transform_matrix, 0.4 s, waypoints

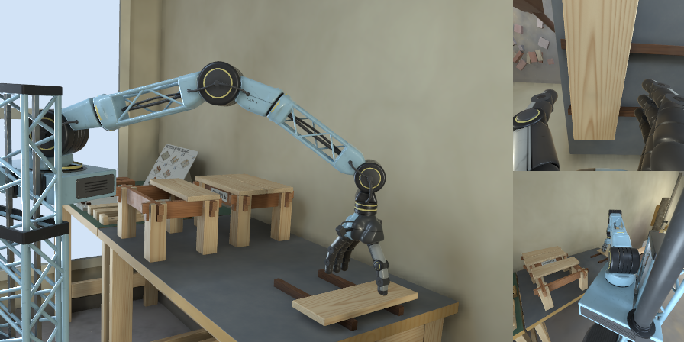R 385 -817 103, 0 2 -100, 43 90 2, 146, tips 0 -86 176, 30 84 178, 0 83 178, -30 83 178. Base. Camera -877 -1193 565, 86 49 -15, 50 -87 5
matrix: -0.902 0.432 0.003 0.385 0.432 0.902 0.021 -0.817 0.006 0.020 -1.000 0.103; gripper: 0.146; thumb: 0.000 -0.086 0.176; index: 0.030 0.084 0.178; middle: 0.000 0.083 0.178; ring: -0.030 0.083 0.178
base: 0.000 0.000 0.000

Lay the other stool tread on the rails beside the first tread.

matrix: -0.903 0.431 0.006 0.385 0.431 0.902 0.011 -0.819 0.000 0.013 -1.000 0.047; index: 0.030 0.083 0.178
